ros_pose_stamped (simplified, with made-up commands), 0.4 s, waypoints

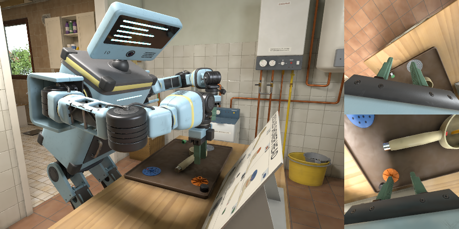R 493 -23 876, 0 1 -100, 7 100 1, 46. L 423 368 942, 0 1 -100, 71 -71 0, 46. Base. Camera 713 -724 1197, -42 88 -21, 90 43 0
right_pose: {position: {x: 0.4926, y: -0.0226, z: 0.8765}, orientation: {x: 0.034, y: 0.999, z: 0.006, w: 0.000}}
right_gripper: {position: 0.0455}
left_pose: {position: {x: 0.4226, y: 0.3679, z: 0.9418}, orientation: {x: -0.924, y: -0.383, z: -0.003, w: 0.002}}
left_gripper: {position: 0.0464}
base: {forward: 0.0000, left: 0.0000, turn_left: 0.000}

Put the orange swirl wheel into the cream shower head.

right_pose: {position: {x: 0.5083, y: -0.0651, z: 0.8722}, orientation: {x: 0.035, y: 0.999, z: 0.004, w: -0.001}}
left_pose: {position: {x: 0.4225, y: 0.3681, z: 0.9417}, orientation: {x: -0.924, y: -0.383, z: -0.003, w: 0.002}}
base: {forward: -0.0002, left: 0.0002, turn_left: 0.000}
